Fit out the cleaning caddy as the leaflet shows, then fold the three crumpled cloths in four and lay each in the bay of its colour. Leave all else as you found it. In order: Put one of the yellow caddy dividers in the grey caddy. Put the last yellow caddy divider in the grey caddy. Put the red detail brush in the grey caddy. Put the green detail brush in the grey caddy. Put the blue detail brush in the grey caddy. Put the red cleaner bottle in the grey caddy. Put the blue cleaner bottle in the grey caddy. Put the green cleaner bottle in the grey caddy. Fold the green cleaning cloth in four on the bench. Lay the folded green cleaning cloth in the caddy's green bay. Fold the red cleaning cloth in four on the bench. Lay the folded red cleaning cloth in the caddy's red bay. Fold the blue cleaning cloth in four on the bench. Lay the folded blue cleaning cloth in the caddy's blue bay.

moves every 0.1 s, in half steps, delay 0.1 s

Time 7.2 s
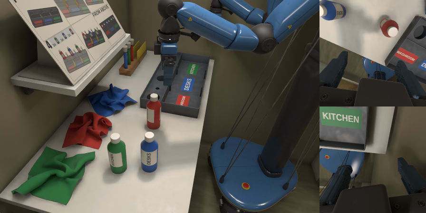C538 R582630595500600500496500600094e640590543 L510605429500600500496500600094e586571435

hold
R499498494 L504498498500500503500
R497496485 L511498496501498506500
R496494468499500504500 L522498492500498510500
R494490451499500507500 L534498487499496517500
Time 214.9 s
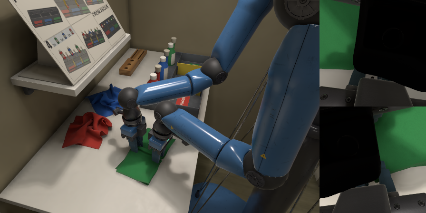C538 R483675408509600495450500413024e552603437 L504675396491599505550500587026e565609336

hold
R502504501498500499497 L500502500500500500497
hold
L501504498500500500497
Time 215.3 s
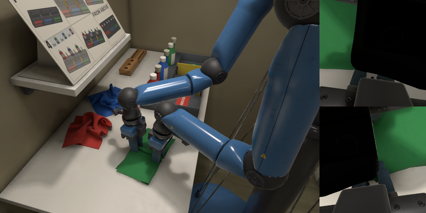C538 R483675407509599495450500413021e552603437 L504675396491599505550500587023e565609336

hold
hold
hold
R502504501500500500497 L498502499498500499497
hold
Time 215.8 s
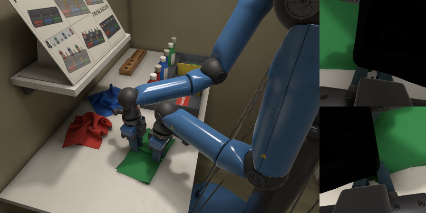C538 R483675408509599495450500413021e552603437 L504675396491599505549500587018e565609336

L500504500500500500497
hold
R500504500501502498497
hold
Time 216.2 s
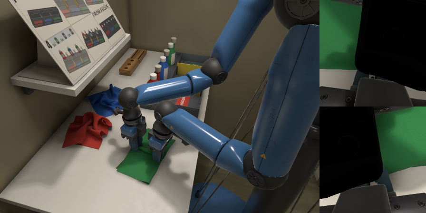C538 R483675408509599495450500413016e553603437 L504675396491599505549500587017e565609336

hold
R502504501
R502504501500500500497 L501504498501502498497
hold
R502504501500500500497
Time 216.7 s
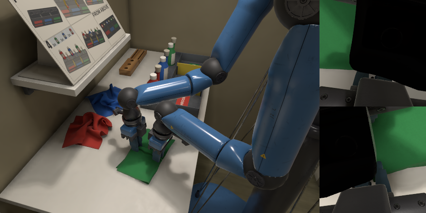C538 R483675407509599495450500413014e552603437 L504675396491599505550500587017e565609336

hold
hold
L500502500498500499497
hold
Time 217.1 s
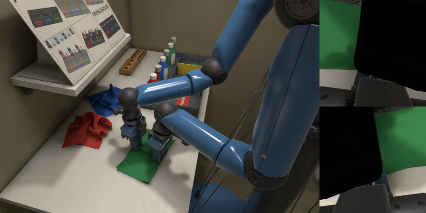C538 R484675408509600495450500413012e553603437 L504675396491599506550499587015e565609336

L500504500500500500497
hold
hold
R500504500498500499497 L500504497500500500497
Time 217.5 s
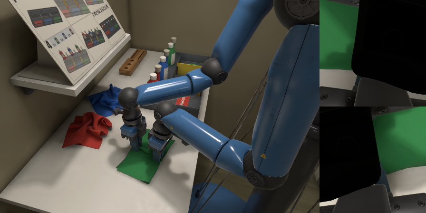C538 R484675408509600495450500413012e553603437 L504674396491599505550500587012e565609336

hold
hold
hold
L501504498498500499497
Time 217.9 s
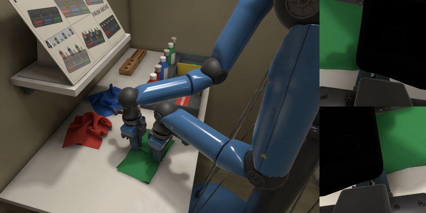C538 R483675408509599495450500413010e552603437 L504674396491599506550500587011e565609336

hold
R502504501501500498497
R502504501501500498506 L501502498500500500500
R500504500500500500500
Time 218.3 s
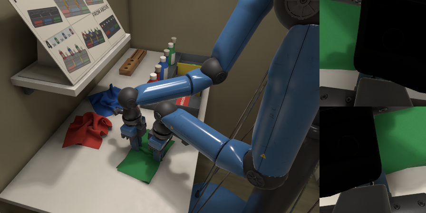C538 R484675407509599495450500413010e552603437 L504674396491599505550500587009e564609337

hold
hold
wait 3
R502498501 L501498498
R502490501 L501490498
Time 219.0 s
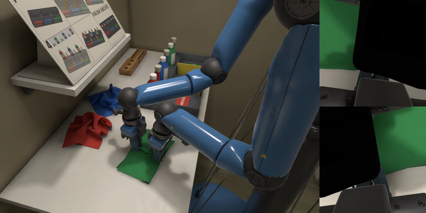C538 R484674407509599495450500413010e552603437 L504674396491599505550500587009e565609336

R500478500 L500478500500500500497
R500466500 L500468500
R503458500 L503458500
R503454500 L503454500
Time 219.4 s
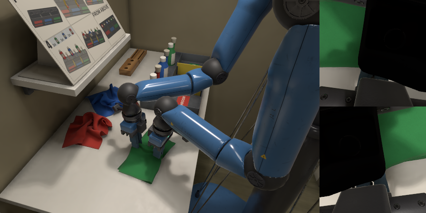C538 R484669408509599495450500413010e553603437 L504669396491599505549500587007e565609336

R503452500500502500500 L503452500498502499500
R503450503 L503450500497504500500
R505450504498506499500 L503448500499506502500
R506448505497510500500 L501448498499510502500
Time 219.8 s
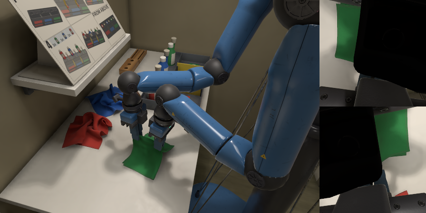C538 R484658408509599494449500414010e555604437 L504658396491599505551501586007e565609336

R508446509496512502500 L503446500496512502500
R509446510496514502500 L502446501495514503500
R508450515496518505500 L499450504495518503500
R509456520496520505500 L498454509495522503500
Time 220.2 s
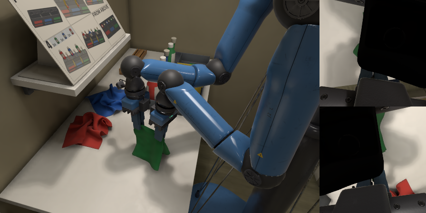C538 R486646410506599491440496420010e557604439 L505646396489599503559504580007e564609337

R512460526495524503500 L496460515493526505500
R511464530495528506500 L493466518495528506500
R512470536495532506500 L493468520495530506500
R511470537495534506500 L492468522494532508500
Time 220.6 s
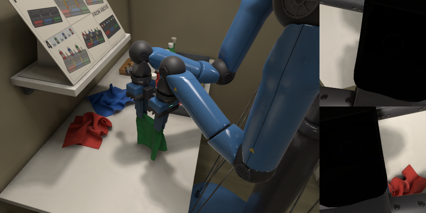C538 R488637416499599486426490434010e561606442 L504638399485599502574510567007e560609341

R512470539494532508500 L492470522494534508500
R512472539494532508500 L491472524494534508500
R512474539496534507500 L490474525495534509500
R514474540496534507500 L490474531498534509500
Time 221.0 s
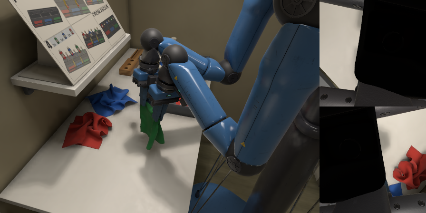C538 R491631424489598483412483455010e568608445 L502631404480598501588517545007e556609345

R515476544496532507500 L490474534496534507500
R515476544498532509500 L492476535495532509500
R514480540499530507500 L493478533498528509500
R513484534499524507500 L494482529499524507500
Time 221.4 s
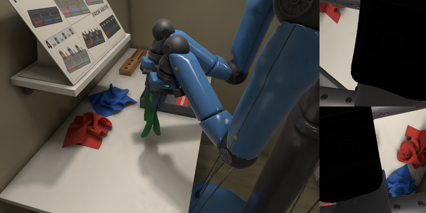C538 R494626434479597485405476479010e575609447 L500626412474596505595524522007e553609350

R509488523499516504500 L496488520499518504500
R506492515500510503500 L497492513500512503500
R502496507 L498496506
R502500501500502500500 L499498502500502500500
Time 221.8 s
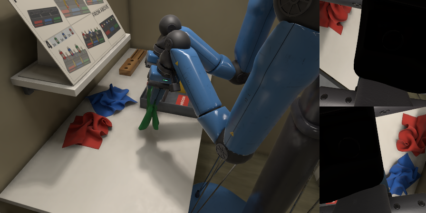C538 R496623439474596487404473490010e579609448 L499623416472596508596527510007e552608353

R500500500 L500500500
hold
hold
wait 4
B500498499
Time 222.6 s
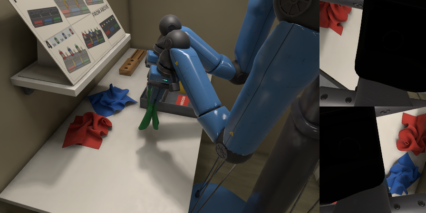C538 R496623439474596487404473490010e579609448 L499623416472596508596527510007e551608354

B500494497
B499488495
B499481492
B499474488
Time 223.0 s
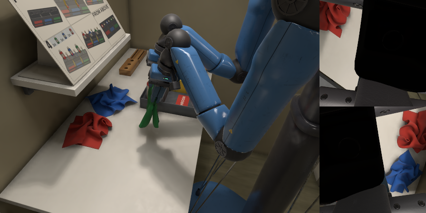C538 R498623443474596488404473491010e581609450 L500623420472596508596527509007e552608356

B498468486
B497464484
B497459481
B497455479
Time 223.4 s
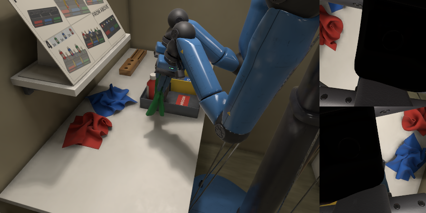C538 R505623461474596488404473496010e587609463 L506623439473596509596527505007e555608371

B497451478
B497449477
B496446476
B496444475
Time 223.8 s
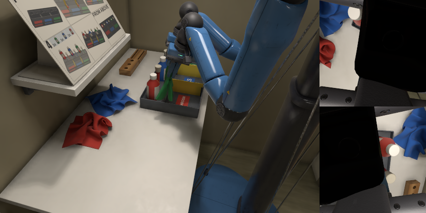C538 R517623488473596490404473502010e599609483 L516623465473596511596527498007e560608393

B496443474
B496444474
B496444474
B496445475
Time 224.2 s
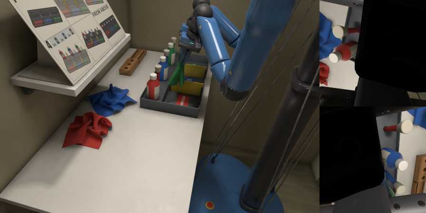C538 R533623517472596492404473510010e614609506 L531623495474596513596527490007e568608419

B496447476
B496450477
B497454479
B497458481
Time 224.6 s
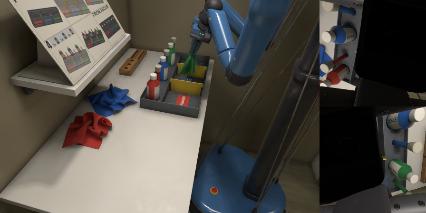C538 R550623543472596494405473517010e630609526 L546623521475596515595527483007e578608443

B498462483
B498467485
B498473488
B499478490
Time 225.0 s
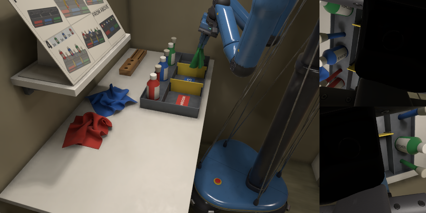C538 R563623560471596496406473522010e643609540 L558623538476596516594527479007e586608460

B500484493
B500491496
hold
hold
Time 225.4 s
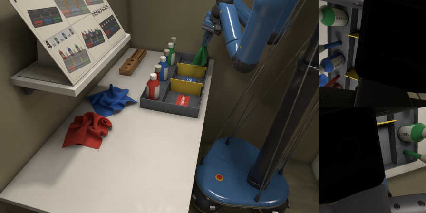C538 R568623566471596496407473523010e648609546 L562623544476596516593527477007e590608467

hold
hold
hold
hold
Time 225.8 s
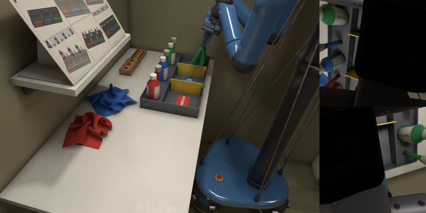C538 R567623565471596497407473523010e648609546 L562623543476596517593527477007e590608467

hold
hold
hold
hold
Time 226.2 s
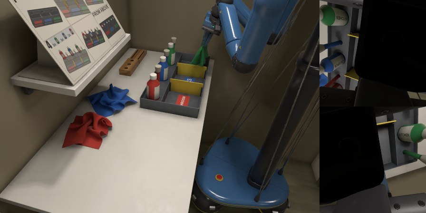C538 R567623566471596496407473523010e648609546 L562623544476596517593527477007e590608467

hold
hold
hold
hold
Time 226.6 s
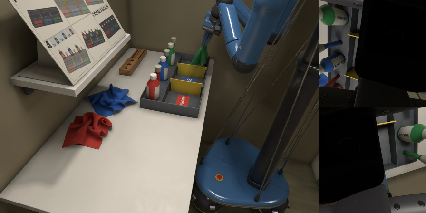C538 R567623566471596496407473523010e648609546 L562623544476596517593527477007e590608467

hold
hold
hold
hold
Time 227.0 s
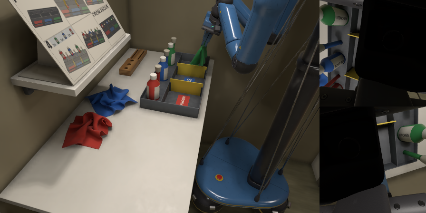C538 R567623566471596496407473523010e648609546 L562623544476596517593527477007e590608467

hold
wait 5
R498500506 L498500506
R497502513 L497502513
R492504525500500503500 L494504523500500503500
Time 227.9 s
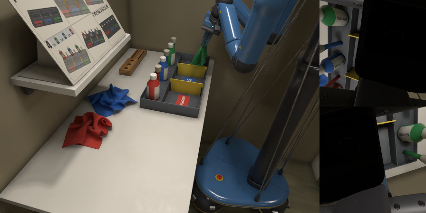C538 R567623567471596496407473523010e648609546 L561623544476596517593527477007e590608467

R489504535 L489504535
R490506544502500504500 L487506544500502503500
R486510548 L486508548502502504500
R483514543502502504500 L483514543
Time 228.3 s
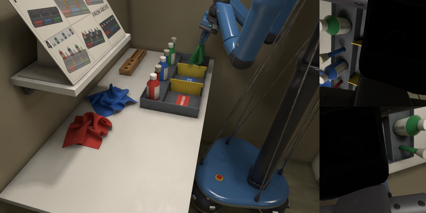C538 R565625575469595497407471523010e646609547 L559625553474595517593529477007e589607473

R481518536502502504500 L479518535502500504500
R477524525502500504500 L477524525502500504500
R473530517502500504500 L473530517502502504500
R471534510502500504500 L471536510502502504500
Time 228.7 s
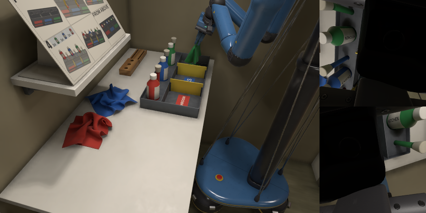C538 R560630582467594498408468523010e643609549 L554630560472594518592532477007e588606478

R470536509502500504500 L471536507502500504500
R470534509501500506500 L471534507502500504500
R471532507501500506500 L468532507502500504500
R468526507502500504500 L468526507501500506500
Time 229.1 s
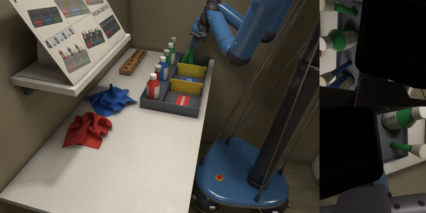C538 R553638584464593498409465523010e642608550 L548638562469593519591535477007e587606477

R467520509502500504500 L468520507501500506500
R467516509501500506500 L467516509502500504500
R468514507501500506500 L467512509502500504500
R469510506502500504500 L469510506502500504500
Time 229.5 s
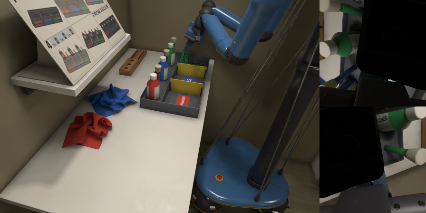C538 R546642586461592499410462523010e639608552 L540642564466592519590538477007e585606478

R475508505502500504500 L475508505502502504500
R483506504 L482506503502502504500
R490502502 L487502503
R494500501502500501500
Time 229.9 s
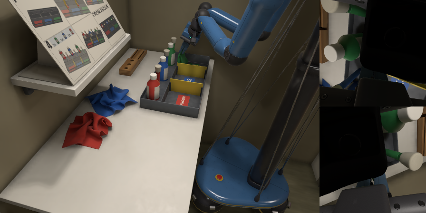C538 R541644587459591499411460522010e636607553 L535644565464591520589540477007e584605479

L500500500
hold
hold
hold
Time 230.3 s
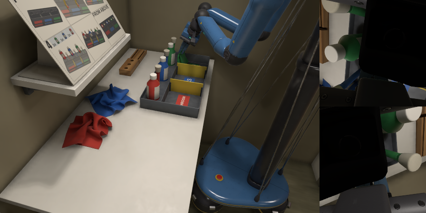C538 R540644587458591500411459522010e635607553 L535644565464591520589540477007e584605479

hold
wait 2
R503500500 L503500500499500502500
R507500498499500502500 L507500498500500503500
R514500496500500503500 L513500497502500504500
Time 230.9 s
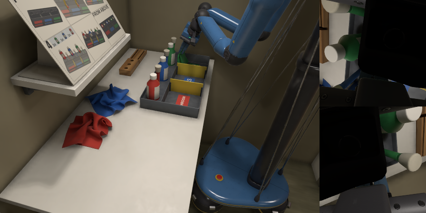C538 R541644587458591500411459522010e636607553 L535644565464591520589540477007e584605479

R519502495502500504500 L519502495502500504500
R525504495502500507500 L524504494501500506500
R526504493502500507500 L528506492501500506500
R528506492501500506500 L529506493501500506500
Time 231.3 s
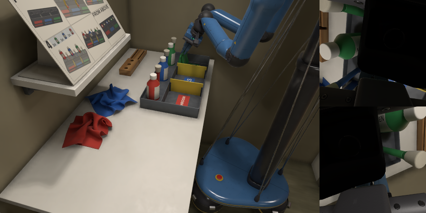C538 R544645586455589501413456522010e641608551 L539645564461590521587544478007e586606477

R529510493502500504500 L529508493502500507500
R529512493502500504500 L529512493
R529512493501500506500 L528512492502500504500
R526510493 L526510493502500504500
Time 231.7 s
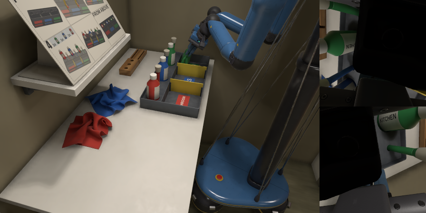C538 R551647585452588502415453521010e649609547 L545647562457588522586547478007e589607473

R522508495500500503500 L522508495
R515506497 L515506497500500503500
R510506498502500501500 L508504496
R504502498 L504502498
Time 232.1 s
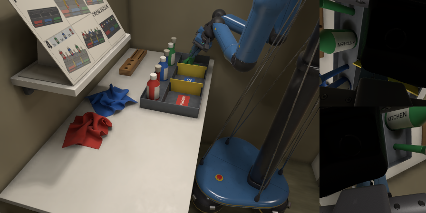C538 R556649583450586502416451521010e654609544 L550649561455586523584549479007e590608470

hold
hold
hold
R504498498 L504498498
R510498498 L510498498
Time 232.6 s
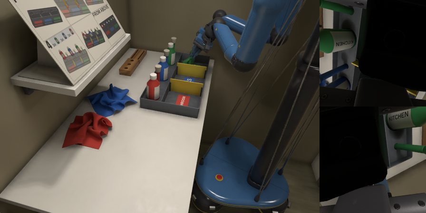C538 R556649583450586502416450521010e655609543 L551649561455586522584550479007e590608469

R518496497498500499500 L518498494498500499500
R525494495500500497500 L525496492
R530494491498500496500 L532492493500500497500
R535494490498500496500 L535492493499500494500
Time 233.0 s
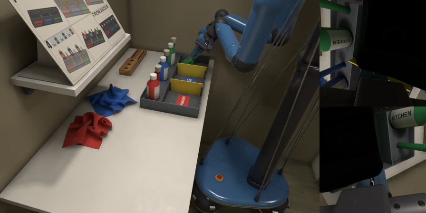C538 R560648582450587502415451521010e657609542 L554649560455587522585549479007e591608468

R532494493500500497500 L532494493
R528496495501500496500 L526494493500500497500
R519496495500500497500 L519496495500500497500
R511498496 L513498497
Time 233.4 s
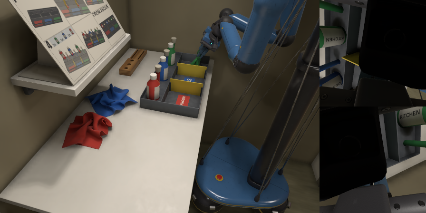C538 R567647581453588502414454522010e662609539 L561647558458588522586546479007e592608467

R506498499498500499500
hold
L500500500
hold
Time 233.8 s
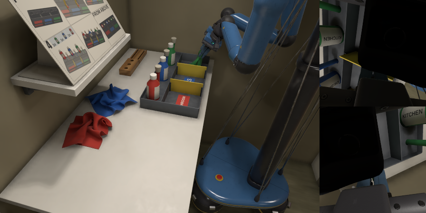C538 R568647580454589501414455522010e663608538 L563647558459588522586546479007e592608467

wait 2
R501502498 L501502498
R505506497 L504504498
R510510498 L510508498
R513512497 L513512497
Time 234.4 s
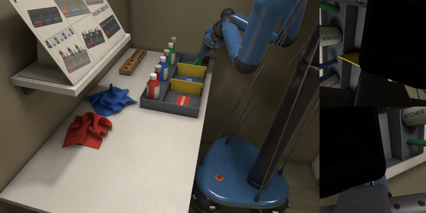C538 R569648580454589501414455522010e663608538 L563648558459589522586545479007e592608466

R511514496 L511516496
R508516496502500501500 L508516496
R500514500 L500514500
R493512502 L493512502500500503500
